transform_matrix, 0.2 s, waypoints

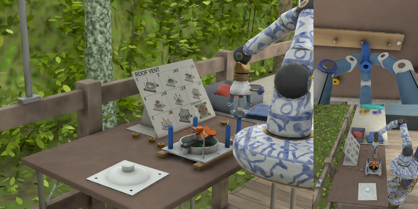R 265 -379 98, 0 0 -100, 77 64 0, 15, tips 0 -15 147, 14 8 148, -14 8 148. Base. Camera 44 1471 665, 29 -92 -27, -95 -30 0
matrix: -0.639 0.769 -0.002 0.265 0.769 0.639 -0.001 -0.379 0.000 -0.002 -1.000 0.098; gripper: 0.015; thumb: 0.000 -0.015 0.147; index: 0.014 0.008 0.148; middle: -0.014 0.008 0.148
base: 0.000 0.000 0.000

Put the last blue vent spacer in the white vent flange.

matrix: -0.639 0.769 -0.002 0.265 0.769 0.639 -0.001 -0.379 0.000 -0.002 -1.000 0.097; gripper: 0.000; thumb: 0.000 -0.010 0.144; index: 0.006 0.003 0.143; middle: -0.006 0.003 0.143
